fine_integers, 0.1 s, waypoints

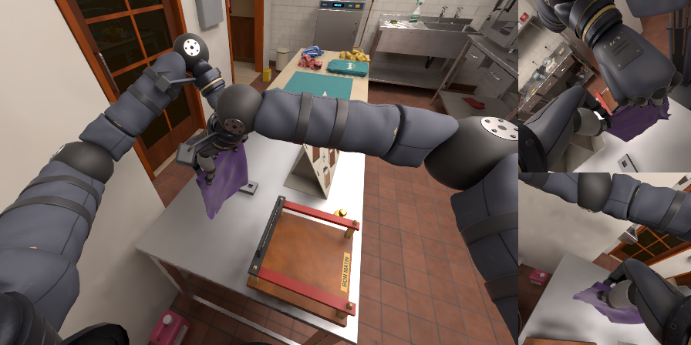R 422 220 344, 0 0 -100, 32 95 0, 0, tips 15 38 125, 16 52 126, 7 45 63, -10 43 56, -22 42 51. L 524 183 365, 0 -1 -100, 32 95 -1, 0, tips 15 -36 126, 17 -50 125, 6 -45 63, -10 -43 56, -22 -42 51. Base. Head 14 45. Camera 129 20 694, 69 17 -71, 24 -97 0
42181,21974,34371,-5133,-30991,70,0,1504,3825,12512,1646,5208,12580,663,4493,6289,-1039,4309,5563,-2194,4175,5099,52407,18319,36493,-5155,-30961,135,0,1481,-3634,12552,1683,-5046,12524,638,-4504,6255,-1006,-4264,5569,-2189,-4160,5099,0,0,0,2446,7839

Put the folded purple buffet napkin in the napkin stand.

42146,21946,34384,-5218,-31015,44,0,1775,6267,11543,2125,2850,11515,665,4469,6296,-1060,4344,5535,-2126,4091,5133,52400,18313,36500,-4909,-31002,87,24,1595,-5259,12050,1901,-3737,12023,639,-4478,6316,-1060,-4213,5576,-2125,-4079,5127,-7,0,1,2512,7788
